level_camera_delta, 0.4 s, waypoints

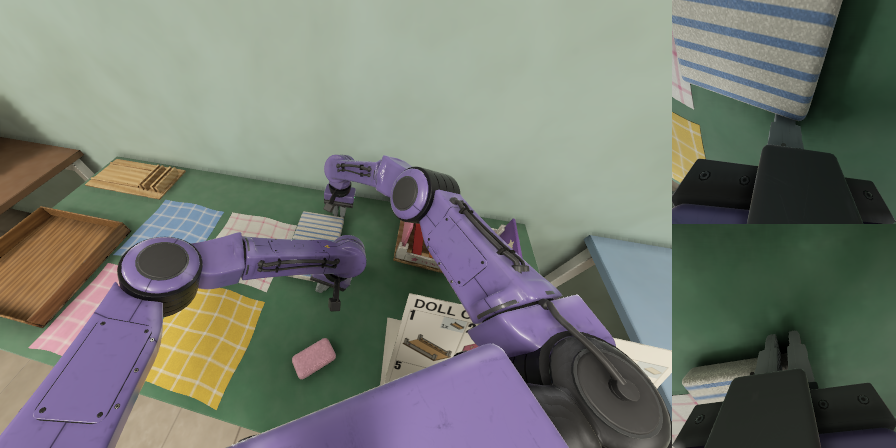R 12 671 566, -1 100 1, 98 1 -21, 13. L -44 671 297, -34 94 7, 92 34 -20, 0. Base. Head -18 52. Camera 687, 0 79 62, 100 0 0

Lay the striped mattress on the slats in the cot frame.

R499493497500500500500 L500492502500500500500
